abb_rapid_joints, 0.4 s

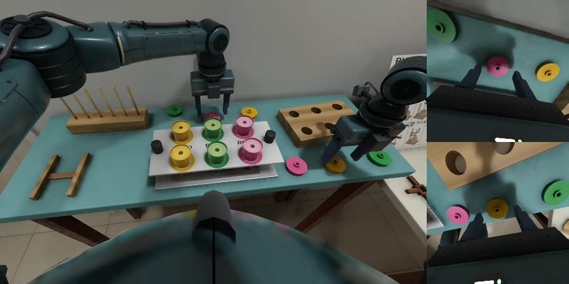R joints 100 73 -105 120 90 -84 41, 376 -313 42, 0 0 -100, 11 -99 0, 68. L joints 95 5 -104 61 101 -81 61, 547 4 41, 0 0 -100, 12 -99 0, 68. Torso joints 355. Base. Head 0 50. Camera 106 0 418, 64 0 -77, 0 -100 0
T_ROB_R: MoveAbsJ [99.8,72.8,-105.1,120.4,89.8,-83.5,40.9], vmax, fine, tool0;
T_ROB_R: g_MoveTo 68.0;
T_ROB_L: MoveAbsJ [95.2,4.6,-104.0,60.7,101.5,-80.9,61.2], vmax, fine, tool0;
T_ROB_L: g_MoveTo 68.0;
Set_torso [354.5];
Set_base [0.0,0.0,0.0];
Set_head [0.1,50.0];

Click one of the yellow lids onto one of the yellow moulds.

T_ROB_R: MoveAbsJ [99.7,72.8,-105.2,120.4,89.7,-83.4,40.9], vmax, fine, tool0;
T_ROB_L: MoveAbsJ [93.4,4.1,-106.5,60.0,101.4,-77.8,60.9], vmax, fine, tool0;
Set_torso [355.5];
